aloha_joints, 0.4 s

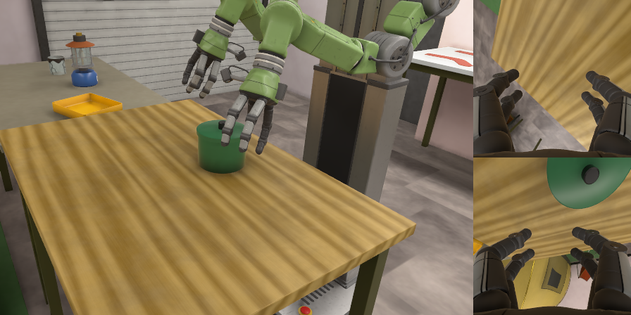R joints -23 -43 57 105 117 126 87, 404 -144 200, 38 -18 -91, 42 91 0, 59, tips 18 -38 146, 18 37 146, -18 38 146, -18 -38 147. L joints -13 -34 60 86 22 -107 73, 489 158 169, 42 11 -90, -79 -44 -43, 99, tips 19 58 146, 18 -57 147, -18 -57 147, -18 58 147. Torso joints 803. Camera 970 698 490, -59 -68 -44, -77 64 4
[-0.220, -0.596, 1.051, 1.496, 0.391, -1.870, 1.267, 0.78, 0.019, 0.058, 0.146, 0.018, -0.057, 0.147, -0.018, -0.057, 0.147, -0.018, 0.058, 0.147, -0.407, -0.743, 0.988, 1.834, 2.038, 2.201, 1.516, 0.47, 0.018, -0.038, 0.146, 0.018, 0.037, 0.146, -0.018, 0.038, 0.146, -0.018, -0.038, 0.147, 0.803]

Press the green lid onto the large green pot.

done
